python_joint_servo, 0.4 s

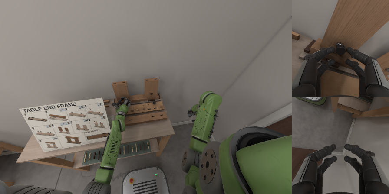R joints 35 -30 75 74 127 139 78, 400 -421 914, 14 -10 -99, 96 25 11, 20, tips 19 -18 147, 18 18 146, -18 18 147, -18 -18 147. L joints -17 -24 41 81 150 28 -43, 631 75 927, 96 -12 -25, 2 -87 49, 28, tips 18 22 147, 18 -22 146, -18 -22 146, -18 22 146. Torso joints 703. Base. Camera 109 -14 1547, 65 -11 -75, -17 -98 0
right.servo_j([0.611, -0.522, 1.303, 1.283, 2.218, 2.423, 1.355])
right.gripper.move(0.020)
right.move_thumb(0.019, -0.018, 0.147)
right.move_index(0.018, 0.018, 0.146)
right.move_middle(-0.018, 0.018, 0.147)
right.move_ring(-0.018, -0.018, 0.147)
left.servo_j([-0.291, -0.419, 0.711, 1.415, 2.617, 0.487, -0.753])
left.gripper.move(0.028)
left.move_thumb(0.018, 0.022, 0.147)
left.move_index(0.018, -0.022, 0.146)
left.move_middle(-0.018, -0.022, 0.146)
left.move_ring(-0.018, 0.022, 0.146)
torso.move(0.703)
base.move(0.000, 0.000, 0.000)

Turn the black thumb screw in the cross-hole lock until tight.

left.servo_j([-0.276, -0.413, 0.679, 1.421, 2.670, 0.408, -0.665])
left.move_index(0.018, -0.021, 0.146)
left.move_middle(-0.018, -0.022, 0.147)
left.move_ring(-0.018, 0.022, 0.147)
